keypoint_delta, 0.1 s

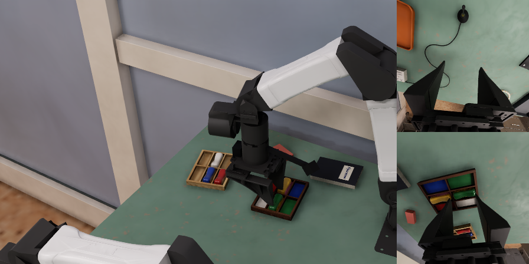R 85 966 1053, 0 100 1, -46 0 -89, 53. L -229 888 599, 5 100 -2, -43 0 -90, 75. Camera 1002, -5 60 80, 100 9 0

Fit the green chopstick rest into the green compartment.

R500502497501500500501500500
